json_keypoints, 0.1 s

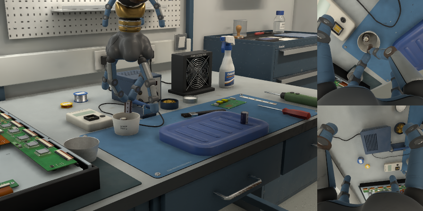R 746 -360 1090, 0 0 -100, 17 99 0, 195, tips 0 -110 179, 109 0 179, 0 109 179, -109 0 179. L 706 42 914, 6 -6 -100, -71 -70 0, 2, tips 0 12 178, 116 0 177, 1 -10 178, -115 0 177. Camera 544 1024 1168, 8 -96 -27, -100 -8 -1
{"right": {"points": [746.5, -359.7, 1210.4, 727.7, -466.1, 1090.8, 764.3, -253.9, 1090.1], "thumb": [0.0, -109.6, 178.9], "index": [109.4, 0.0, 179.0], "middle": [0.0, 109.4, 179.0], "ring": [-109.4, 0.0, 179.0]}, "left": {"points": [698.5, 49.0, 1033.9, 698.2, 33.9, 914.3, 714.1, 49.7, 914.4], "thumb": [0.0, 11.6, 178.3], "index": [116.2, 0.0, 176.8], "middle": [1.2, -10.4, 177.9], "ring": [-115.0, 0.0, 176.7]}}

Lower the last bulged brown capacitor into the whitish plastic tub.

{"right": {"points": [746.9, -359.7, 1210.1, 728.1, -466.1, 1090.4, 764.6, -253.8, 1089.8]}, "left": {"points": [698.4, 48.9, 1030.8, 699.0, 34.7, 911.3, 713.3, 48.8, 911.3], "thumb": [0.0, 3.6, 174.2], "index": [116.1, 0.0, 176.9], "middle": [0.1, 1.0, 170.9], "ring": [-115.2, 0.0, 176.6]}}
